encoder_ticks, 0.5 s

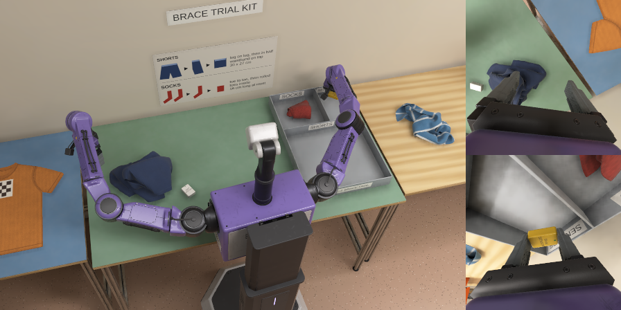R joints 114 47 37 46 94 71 -162, 646 -595 80, 26 -26 -93, 71 70 0, 53. L joints 110 71 92 69 -32 -147 3, 493 549 223, 0 0 -100, 82 58 0, 92. Torso joints 645. Base. Camera -767 381 1770, 57 -19 -80, -30 -95 1
3342,2578,2467,2567,3116,2856,203,53,3304,2856,3097,2837,1688,370,2084,92,645,0,0,2048

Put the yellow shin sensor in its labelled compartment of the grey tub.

3279,2578,2487,2546,3134,2807,216,48,3304,2856,3097,2837,1688,370,2084,92,645,0,0,2048
